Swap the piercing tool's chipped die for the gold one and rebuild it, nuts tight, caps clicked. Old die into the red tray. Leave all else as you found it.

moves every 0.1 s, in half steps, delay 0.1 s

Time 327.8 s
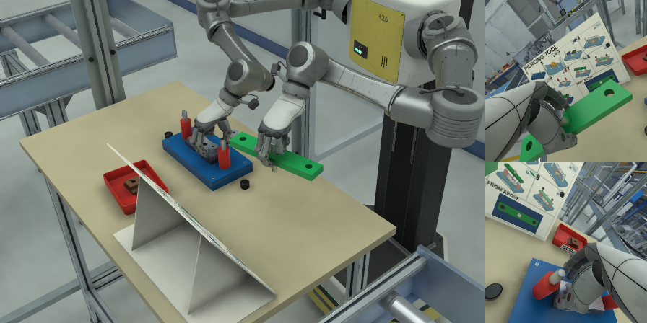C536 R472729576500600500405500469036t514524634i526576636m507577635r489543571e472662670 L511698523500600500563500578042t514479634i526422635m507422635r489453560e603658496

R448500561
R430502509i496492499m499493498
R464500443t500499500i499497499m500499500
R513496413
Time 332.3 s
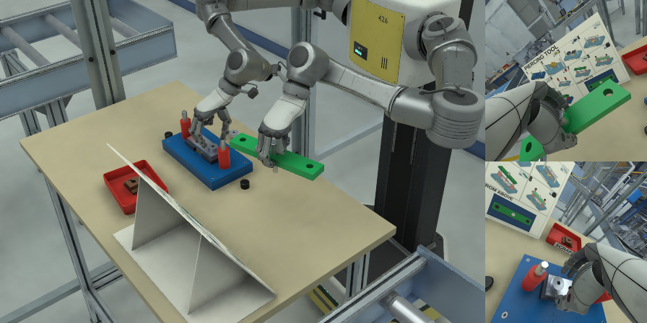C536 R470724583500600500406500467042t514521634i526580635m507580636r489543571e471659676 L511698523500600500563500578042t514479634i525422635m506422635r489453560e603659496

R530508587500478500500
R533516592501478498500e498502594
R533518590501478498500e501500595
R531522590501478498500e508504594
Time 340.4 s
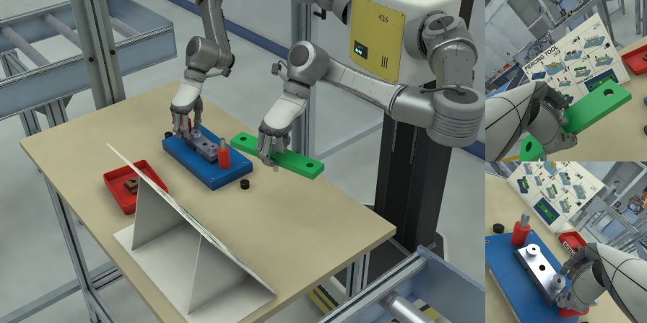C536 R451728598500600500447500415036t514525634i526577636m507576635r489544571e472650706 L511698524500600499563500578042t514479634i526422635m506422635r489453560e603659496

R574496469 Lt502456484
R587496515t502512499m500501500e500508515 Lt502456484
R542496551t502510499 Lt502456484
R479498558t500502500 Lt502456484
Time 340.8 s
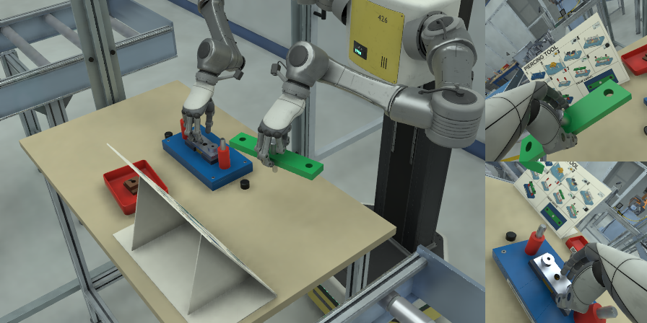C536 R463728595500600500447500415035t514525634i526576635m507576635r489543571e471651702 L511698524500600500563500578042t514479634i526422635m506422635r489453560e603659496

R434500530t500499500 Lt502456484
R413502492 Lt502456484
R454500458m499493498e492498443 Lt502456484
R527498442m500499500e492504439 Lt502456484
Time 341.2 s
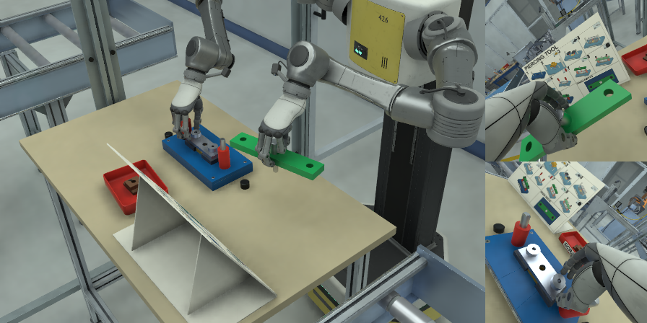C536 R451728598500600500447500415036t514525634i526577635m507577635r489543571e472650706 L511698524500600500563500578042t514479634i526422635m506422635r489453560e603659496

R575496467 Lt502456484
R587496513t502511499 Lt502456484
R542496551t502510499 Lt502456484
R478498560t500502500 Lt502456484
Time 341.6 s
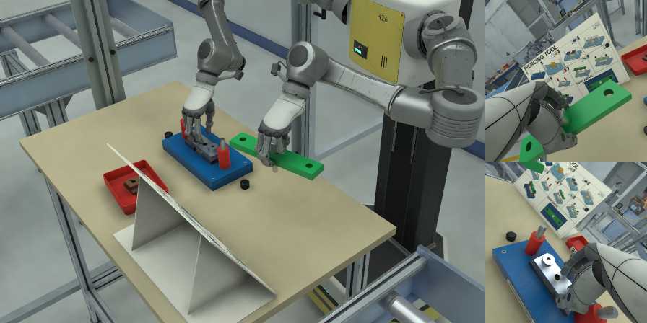C536 R463728595500600500447500415036t514524634i526576635m507577635r489543571e471651702 L511698524500600500563500578042t514479634i526422635m506422635r489453560e603658496

R434500532 Lt501456484
R413504492m498493498e497488469 Lt501456484
R455502456t500499500i499498500m499493498 Lt501456484
R527496442m500499500 Lt501456484
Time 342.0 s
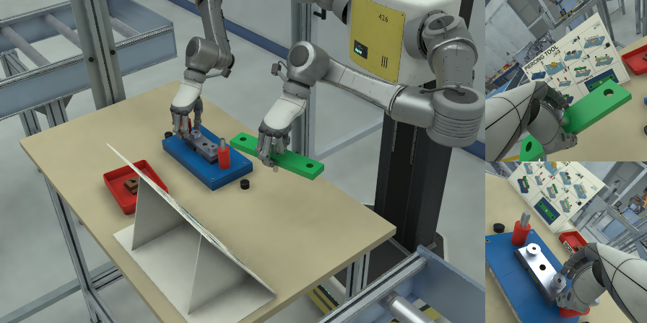C536 R451729598500600500447500415035t514525634i526577635m507577635r489543571e472650706 L511698524500600499563500578042t514479634i526422635m506422635r489453560e603659496

R575494467 Lt501456484
R587494513t502511499 Lt501456484
R542498551t502509499 Lt501456484
R479500558t500502500e508488546 Lt501456484
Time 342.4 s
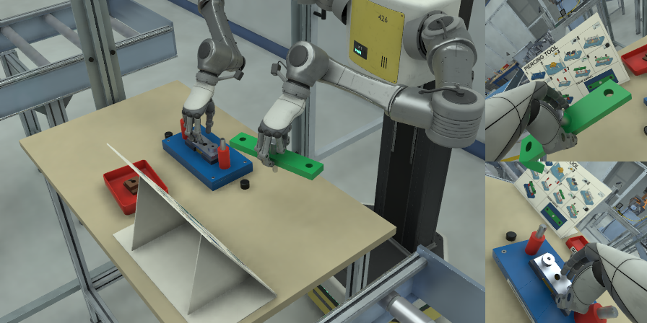C536 R463728595500600500447500415036t514524634i526576635m507576635r489543571e471651702 L511698524500600500563500578042t514479634i526422635m506422635r489453560e603659497

R434500530e504484512 Lt501456484
R414502490 Lt501456484
R454500458m498493498 Lt501456484
R527496442m500499499 Lt501456484
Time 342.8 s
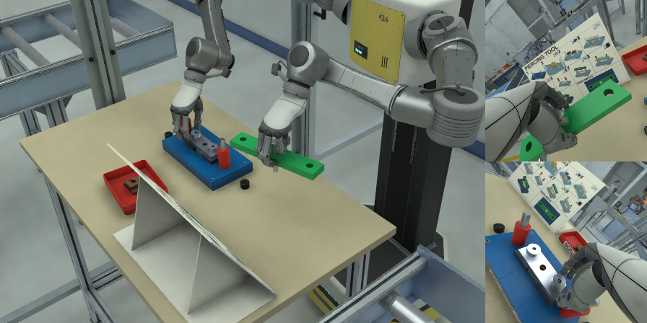C536 R451729598500600500447500415035t514525634i526577635m507577636r489543571e472650705 L511698524500600500563500578042t514479634i526422635m506422635r489453560e603659496

R575494467 Lt501456484
R587494513t502511499 Lt501456484
R540498552t502509499e506496545 Lt501456484
R477500560t500502500m500500501 Lt501456484
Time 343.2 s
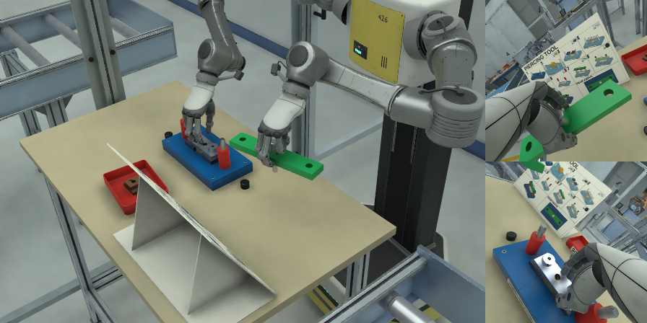C536 R463728595500600500447500415035t514525634i526577635m507576635r489543571e471652702 L511698524500600500563500578042t514479634i526422635m506422635r489453560e603659497

R433500529 Lt501456484
R414502490t500499500m498493499 Lt501456484
R455500456t500499500m498493498 Lt501456484
R527496442m499499499 Lt501456484
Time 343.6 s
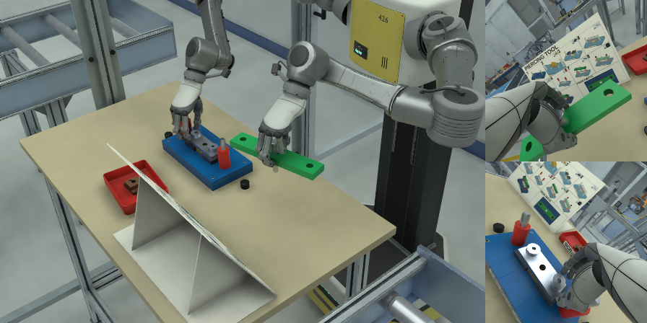C536 R450729596501600500447500415037t514524634i526577635m507576635r489543571e472650703 L511698524500600499563500578042t514479634i526422635m506422635r489453560e603659496

R577494468 Lt501456484
R590496512t502512499e500508511 Lt501456484
R540498550t502510499 Lt501456484
R478500560t500502500 Lt501456484
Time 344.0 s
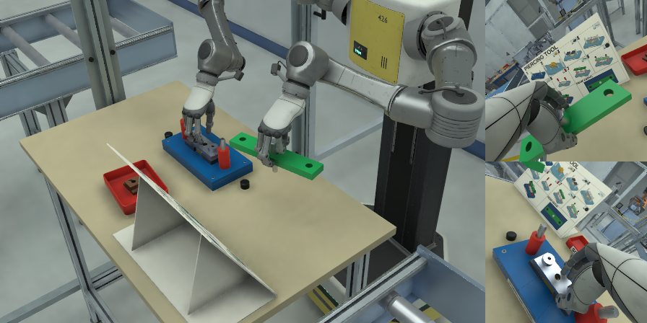C536 R463728595500600500447500415036t514525634i526577635m506576635r489543571e471651702 L511698524500600500563500578042t514479634i526422635m506422635r489453560e603659497

R434500532m501500500 Lt501456484
R413502492m499493499 Lt501456484
R455500456t500499500m499493499e492496443 Lt501456484
R528498440m500499500e492506439 Lt501456484
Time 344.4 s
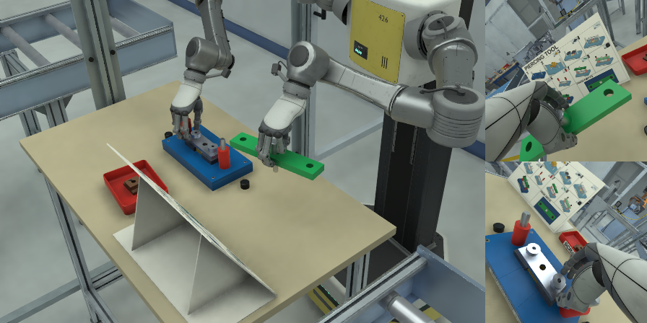C536 R451729598500600500447500415035t514525634i526577635m507577635r489543571e472650706 L511698524500600499563500578042t514479634i526422635m506422635r489453560e603659496

R575496467e495512468 Lt501456484
R587494513t502511499e500510515 Lt501456484
R559496540t502509499 Lt500456484
R528500532t500502500 Lt500456484
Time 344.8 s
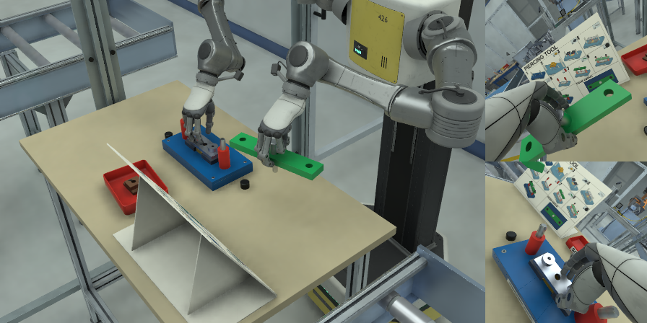C536 R463728595500600500447500415036t514524634i526577635m507576635r489543571e471651702 L511698524500600500563500578042t514479634i526422635m506422635r489453560e603659497

Lt500456484
Rt500499500 Lt500456484
Lt500456484
Lt500456484
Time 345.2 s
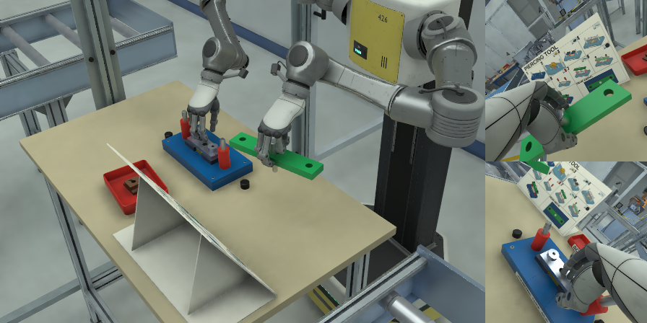C536 R465729598500600500447500415035t514525634i525577635m507576635r489543571e472651705 L511698524500600500563500578042t514479634i526422635m506422635r489453560e603659496

R499496504 Lt500456484
R470496521 Lt500456484
R438496532 Lt500456484
R417498508 Lt500456484
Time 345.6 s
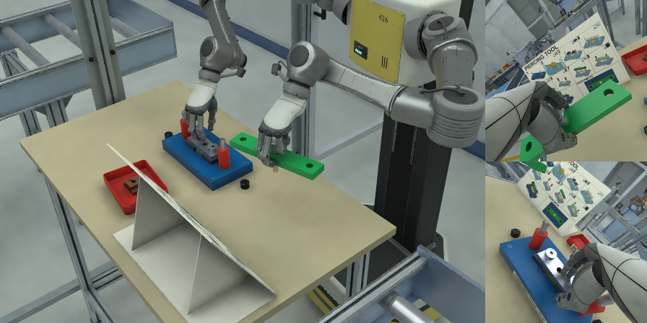C536 R462728599500600500448500415038t514525634i525577635m509582637r489543571e472651706 L511698524500600500563500578042t514479634i526422635m506422635r489453560e603659496

R427500473m497491498 Lt500456484
R490498449m499497499e492504439 Lt500456484
R556498451m500499500e494508450 Lt500456484
R588496489m500501500e498510488 Lt500456484
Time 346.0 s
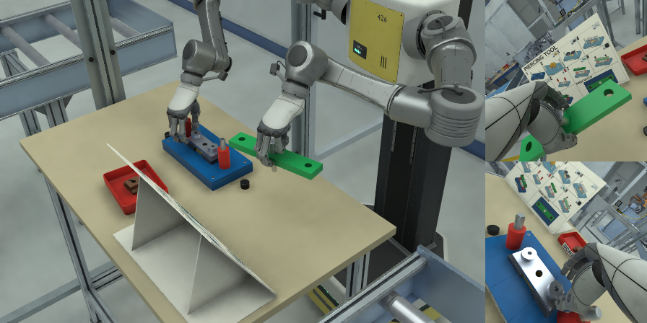C536 R452729594501600501447501415045t513515635i526577635m506576635r489543571e472650702 L510698524500600499563500578042t514479634i526422635m506422635r489453560e603659496

R572496535t502513499 Lt500456484
R511498560t501505500 Lt500456484
R454500553t500501500 Lt500456484
R420502512t500499500 Lt500456484
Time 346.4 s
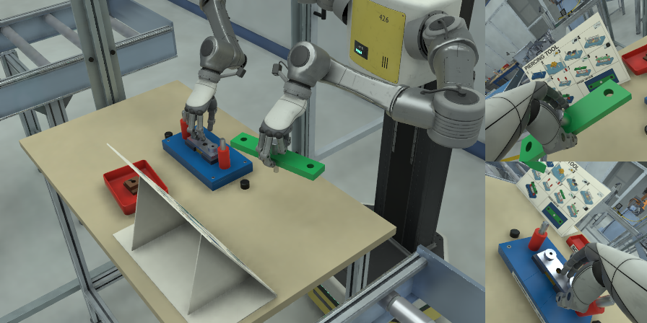C536 R460728599499600500448499415038t515526634i525577635m508585636r489543571e472650707 L512698523500600500563500578042t514479634i526422635m506422635r489453560e604659496

R425502473m498490499e494494455 Lt500456484
R489498446m500497500e493498437 Lt500456484
R556496449 Lt500456484
R590496490 Lt500456484
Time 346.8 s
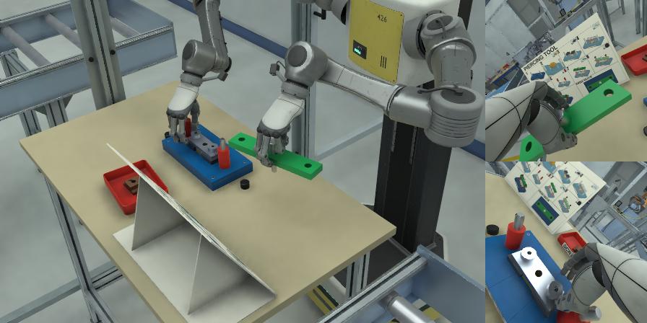C536 R454729593501600500447501415046t512514635i526577635m507576635r489543571e471649700 L510698524500600499563500577042t514479634i526422635m506422635r489453560e603659496

R572496535t502513499m500501500 Lt500456484
R509498559t501505500 Lt500456484
R452500550t500501500 Lt500456484
R420502512e500486494 Lt500456484
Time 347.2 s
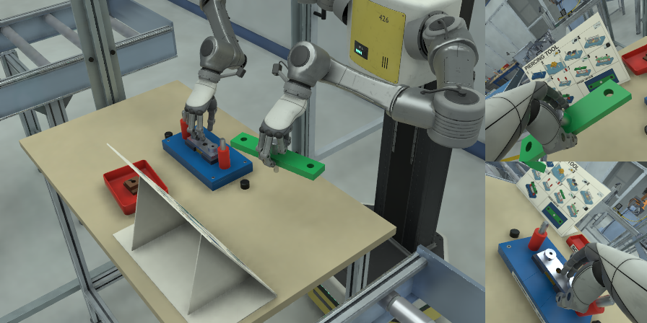C536 R459728600499600500448499415038t515526634i526577635m508585637r489543571e472650707 L512698523500600500563500578042t514479634i526422635m506422635r489453560e604659496

R427502472t500499500m498491498 Lt500456484
R491498447m500497499 Lt500456484
R556498449 Lt500456484
R588496489 Lt500456484m500521491
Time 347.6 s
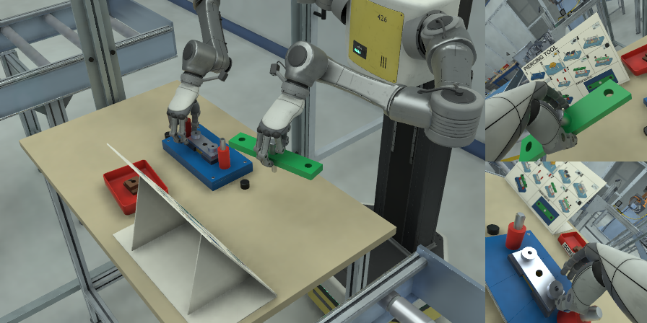C536 R452729594501600501447501415045t513515635i526577635m507576635r489543571e472649701 L510698524500600499563500578042t514479634i526422635m506422635r489453560e603659496

R570496534t502513499m500501500e503506531 Lt499456484
R509498559t501505500e507494548 Lt499456484
R452500550t500501500e506490539 Lt499456484m499521492
R420502512t500499500m499497500e500490494 Lt500456484
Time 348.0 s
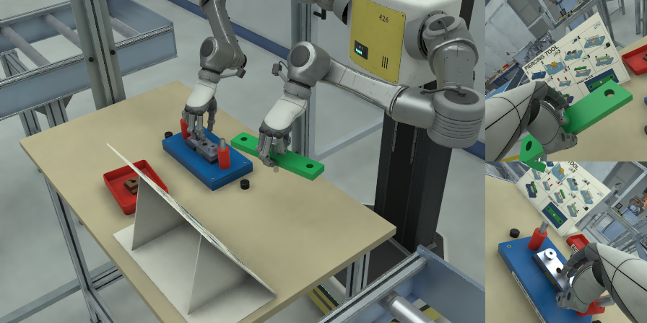C536 R462728599500600499448499415038t515526634i525577635m509583636r489543571e472650706 L512698523500600500563500578042t514479634i526422635m508422635r489453560e603659496

R427502472m498491499 Lt500456484
R491498447 Lt500456484
R556496449m500499500 Lt500456484
R588494489m500501500 Lt500456484
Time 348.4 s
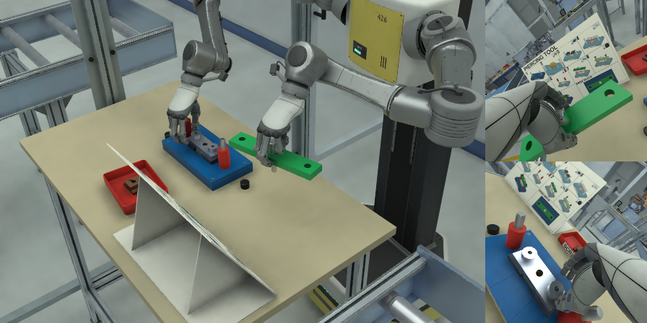C536 R452729594501600501447501415045t513515635i526577635m507576635r489543571e472649701 L510698524500600499563500578042t514479634i526422635m508422635r489453560e603659496

R570494534t502513499 Lt500456484
R509498559t501505500e507494548 Lt500456484
R452502550t500501500 Lt500456484
R418502511t500499500m499497499 Lt500456484
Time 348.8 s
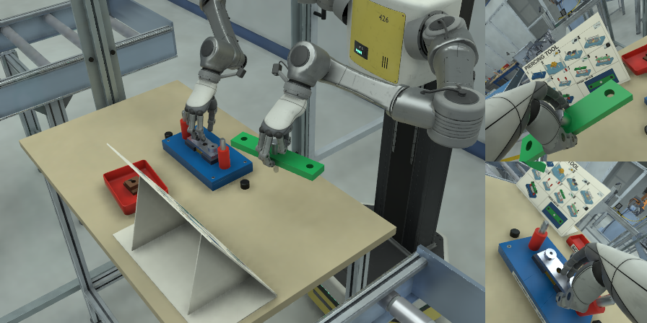C536 R462728599500600499448499415038t515526634i525577635m509584637r489543571e472651706 L512698523500600500563500578042t514479634i526422635m508422635r489453560e603659496

R425504473m498490498 Lt500456484
R491500447m500497499 Lt500456484
R556496449e494508450 Lt500456484
R588494489m500501500e498508488 Lt500456484
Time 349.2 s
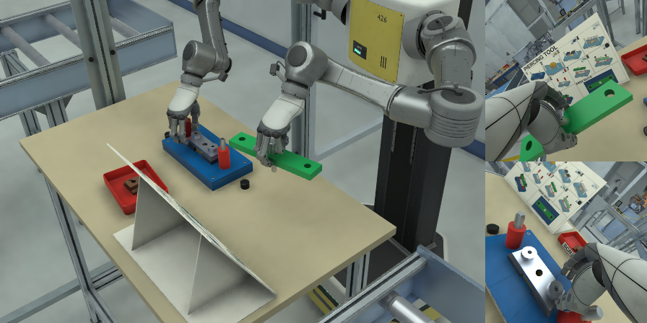C536 R452729595500600501447501415044t513516635i526577635m507576635r489543571e472650702 L510698524500600499563500578042t514479634i526422635m508422635r489453560e603659496

R576494532t502512499e502506527 Lt500456484
R512498556 Lt500456484
R453500548t500501500 Lt500456484
R418502511 Lt500456484
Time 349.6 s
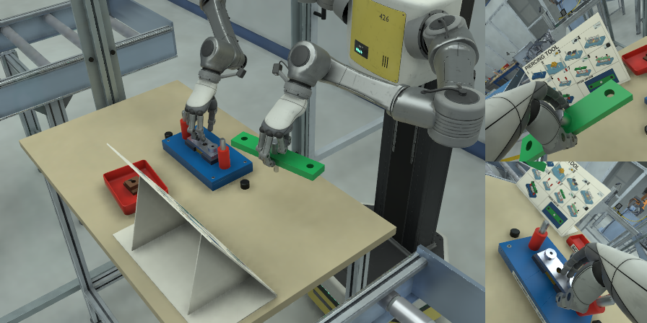C536 R462728599500600499448499415037t515526634i525577635m508582636r489543571e472650705 L512698523500600500563500578042t514479634i526422635m508422635r489453560e604658496

R421502476m498491499 Lt500456484
R488500448 Lt500456484
R556496449m500499500e494508448 Lt501456484
R589494488m500501500e498508488 Lt501456484
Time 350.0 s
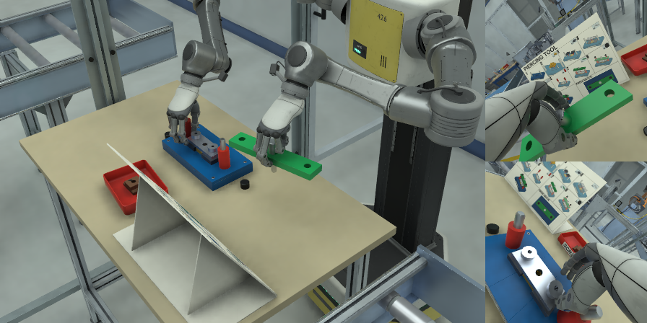C536 R452729595500600501447501415044t513516635i526577635m507576635r489543571e472650702 L510698524500600499563500578042t514479634i526422635m508422635r489453560e603658496

R574494531t502513499e503504531 Lt501456484
R510498558t501504500 Lt501456484
R454502551 Lt501456484
R418502511t500499500 Lt501456484
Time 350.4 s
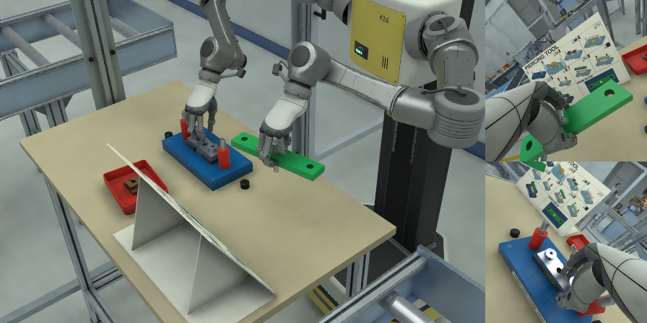C536 R462728599499600499448499415038t514526634i525577635m509583637r489543571e472650705 L512698523500600500563500578042t514479634i526422635m508422635r489453560e604659496

R423502472m497490498 Lt501456484
R489498446m499496499 Lt501456484
R556496449m500499500e494508450 Lt501456484
R590494490e498508488 Lt501456484
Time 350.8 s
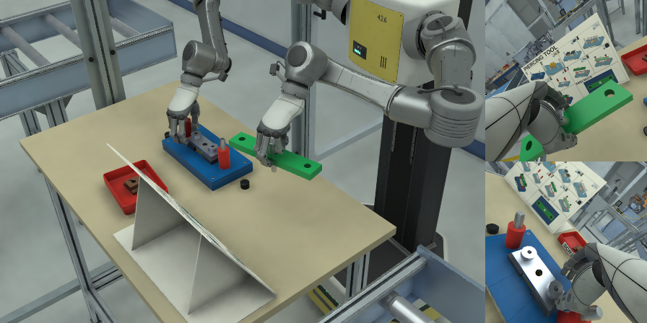C536 R452730595500600501447501415044t513516635i526577635m507576635r489543571e472649701 L510698524500600499563500578042t514479634i526422635m508422635r489453560e603659496

R574494531t502513499m500501500e502508527 Lt501456484
R513498550e505498541 Lt501456484
R461500540t500501500 Lt501456484
R449502514 Lt501456484
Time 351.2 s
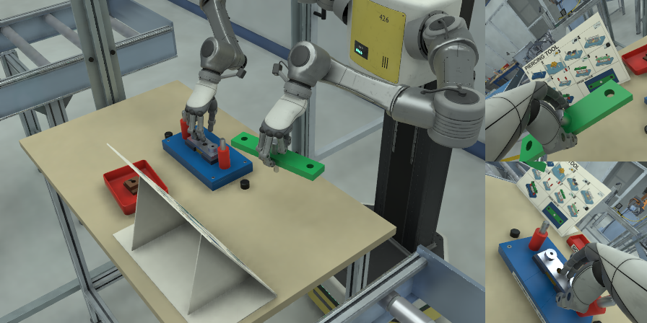C536 R462729598500600499448499415036t515526634i525577635m508580636r489543571e472650705 L512698524500600500563500578042t514479634i526422635m508422635r489453560e604659496

R467502496m498493499 Lt501456484
R490498487m499495499 Lt501456484
Rm500499500 Lt501456484
Lt501456484
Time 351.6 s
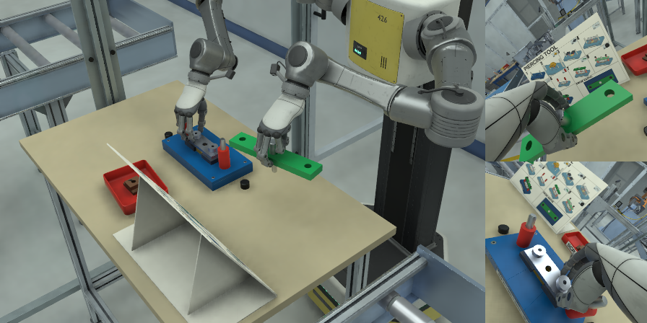C536 R456729598500600500447500415035t514525634i526577635m506576635r489543571e472649705 L511698524500600500563500578042t514479634i526422635m508422635r489453560e603659496

Lt502456484
R501498503500494500500t500501500i500498500m500499500 Lt502456484
R501500503500462500500t501504500i500495500m500495500 Lt502456484
R506502502501430498500e507432471 Lt502456484
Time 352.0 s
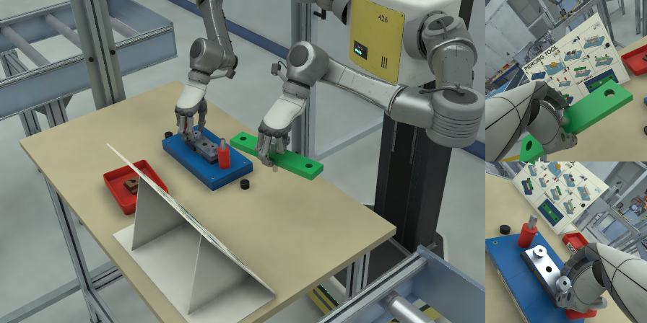C536 R456729598500600500451500413033t514526634i525575635m507575635r489543571e472649704 L511698524500600500563500578042t514479634i526422635m508422635r489453560e603659496

R502496501498438499500t501504500i500495500m500495500e510418457 Lt502456484
R497494501497472501500t501504500i500496500m500495500 Lt502456484
Ri500495500m500501500 Lt502456484
R501498503t500499500i500495500 Lt502456484
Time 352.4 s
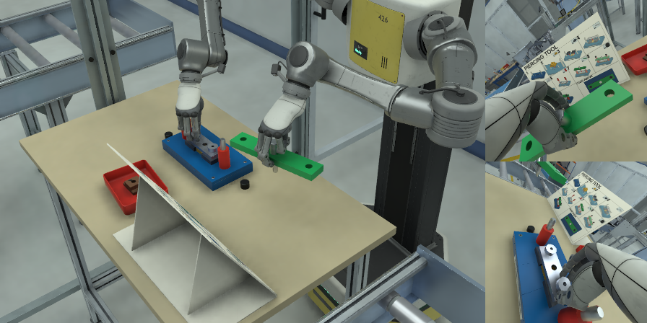C536 R456729597500600500482500402024t515529634i526569635m507569635r489543571e474637700 L511698524500600500563500578042t514479634i526422635m508422635r489453560e603659496

Rt501508498i499496499m500496499 Lt502456484
Rt502519495i498492497m500489497r500500497 Lt502456484
Rt502518495i499493497m500491497 Lt502456484
Rt501517496r500500497 Lt502456484
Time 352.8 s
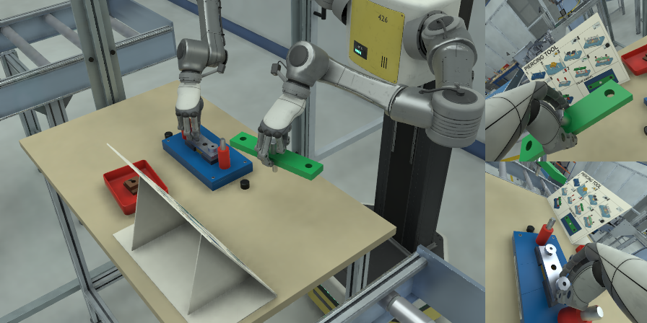C536 R456729597500600500482500402021t515530634i525568635m507567635r489544569e474637700 L511698524500600500563500578042t514479634i526422635m508422635r489453560e603659496

R506500502503524499500t502519494i499491497m500493497r500500497e492540514 Lt502456484
R506500502503562499500t502522493i498490497m500492497r500500497 Lt502456484
R503498503499572502500t502525492i498488497m499490496r500500497 Lt502456484
R504498501497546503500t503527491i498487496m499488495r500501497 Lt502456484
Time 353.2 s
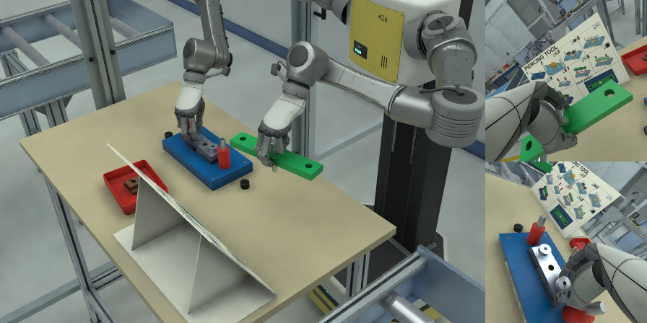C536 R456729598501600501452501412020t515532634i526568635m507568635r489544565e472647704 L511698524500600500563500578042t514479634i526422635m508422635r489453560e603659496

Rt503529489i497485495m499486494r500501497 Lt502456484
Rt503529488m499487494r500501497 Lt502456484
Rt503529489 Lt503456484
R504496500t501518495i498491497m500492497 Lt503456484
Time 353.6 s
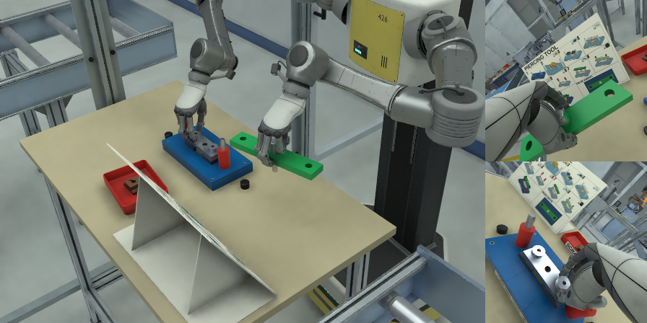C536 R456729598500600500446500416019t516532634i526568635m506567635r489545562e472649704 L511698524500600500563500578042t514479634i526422635m508422635r489453560e603658496

Rt500503500i500498500m501499500r500500501 Lt503456484
Rt500499500i501500500m501501500 L496494509t503456484
R504496500i500501500m500501500 L483492528502504501500t503456484
Ri500501500 L465492551502506501500t503456484
Rt500500499i500501500m500501500 L449494570500506500500t503456484
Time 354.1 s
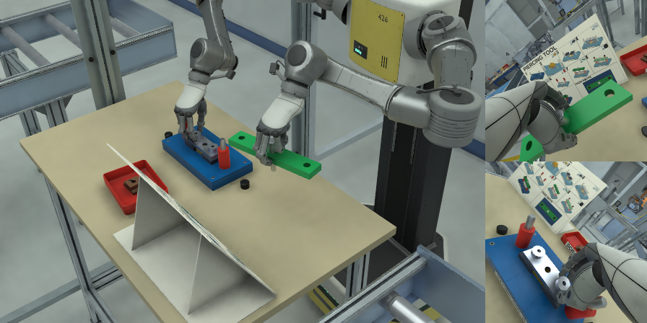C536 R456729598500600500446500416024t515529634i527569636m507569635r489545562e472649704 L509698526500600500564500577042t514479634i526422635m508422635r489453560e601659497

Rt500498500i500504500m500504500 L440494582500508500500t503456484
Rt499494500i499508500m500509500r500499504 L439494585500508500500t503456484
R503490503t498489500i499511500m500511500r500499506 L439492585501508503500t503456484
R503476503t498489500i499511500m500511500r500499506 L440494586501510503500t503456484e415502546
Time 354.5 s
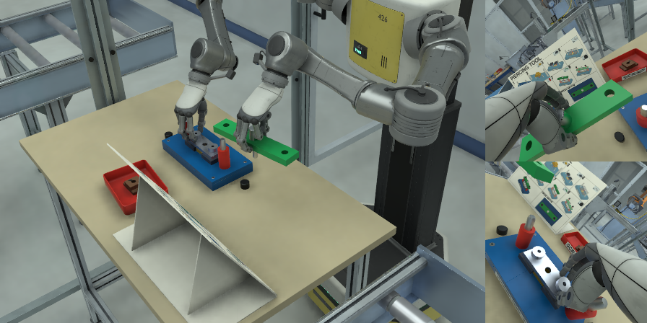C536 R456729597500600500446500416031t515526634i526574636m507574635r489544563e472649704 L497698541501600500568499574042t514479634i526422635m508422635r489453560e584661504

R497462507497502497500t499491500i500510500m500510500r500500504 L440494586502510501500t503456484e418500551
R485456522489510489500r500500503 L439494584502508501500t503456484e418498556
R474456539483516483500t500498500 L439494585501508503500t503456484e425500559
R468464550479518477500 L439492585499510502500t503456484e426498563
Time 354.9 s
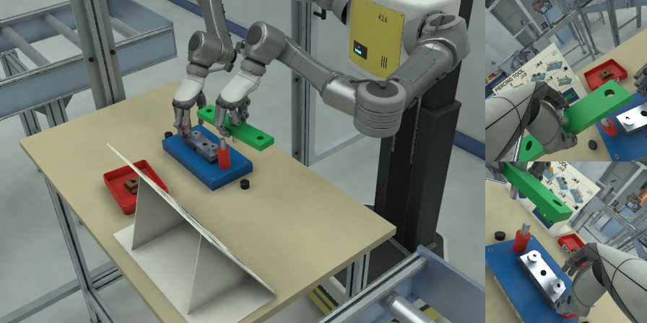C536 R454721600505600495442499419057t513514634i526587636m507587635r489544571e474644711 L483698561501600501573498569042t514479634i526422635m508422635r489453560e563661518

R465472551478520474500 L439494585499510502500t503456484e429498567
R463476550478522474500 L439494584501508503500t503456484e434496569
R464478548477522476500 L443498579503508503500t503456484e444498566
R466478549477520476500 L449508570502508501500t504456484e451506565
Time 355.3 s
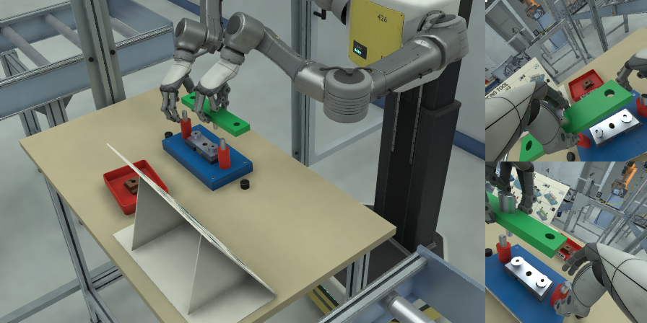C536 R447716609519596480432498427057t513514634i526587636m507588635r489544571e477643721 L471698577501600501576499564042t514479634i526422635m508422635r489453560e552660528

R469478546477520476500 L461520556501506503500t504456484e465514551
R473480541480518479500 L480534529t504456484e480522529
R486484525485514483500 L498540506t504456484e498528506
R512490492 L505542493t504456484e503532499
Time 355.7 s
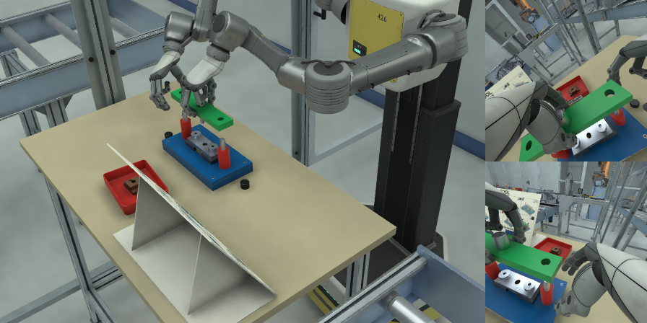C536 R440712618530587461422499438057t513514634i526587636m507588635r489544571e481642731 L462703590501600502579498561042t514479634i526422635m508422635r489453560e545663539

R531494465 L507534494t504456484e503522499
R536500458 L505518498t504456484
R528498468 L503500499t504456484
R517498485 Lt504456484
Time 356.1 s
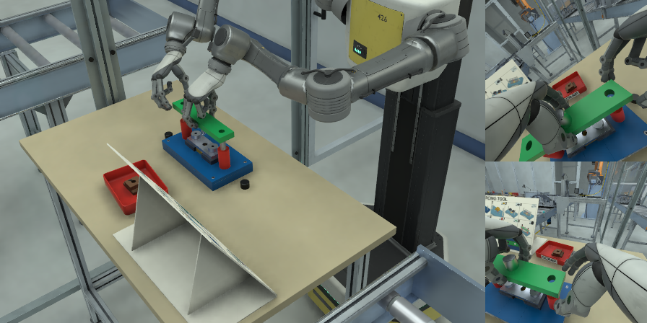C536 R444711613532585458420500440057t513514634i526587636m507588635r489544571e481644730 L462711589500600502579499561042t514479634i526422635m508422635r489453560e545667538

Lt504456484
Lt504456484
Lt504456484
R505498498 Lt504456484
